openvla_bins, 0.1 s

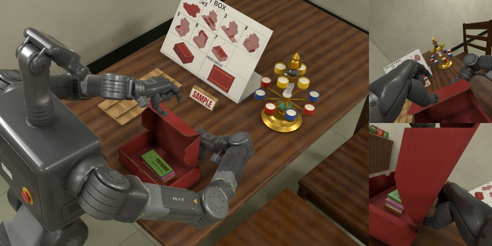R 1 103 1871, -52 54 66, -64 -76 12, 26, tips 15 18 124, 15 75 125, 6 43 74, -10 41 66, -22 39 59. L -39 -51 1699, 38 59 71, -69 69 -20, 27, tips 15 -18 124, 15 -76 125, 6 -44 74, -10 -40 66, -21 -39 59. Base. Camera 1468, 5 -69 -72

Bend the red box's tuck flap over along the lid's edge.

128 128 128 128 128 128 69 128 128 128 128 128 129 128 128 128 128 128 128 128 128 128 128 128 128 128 128 128 72 128 128 128 128 128 128 128 128 128 128 128 128 128 128 128 128 128 128
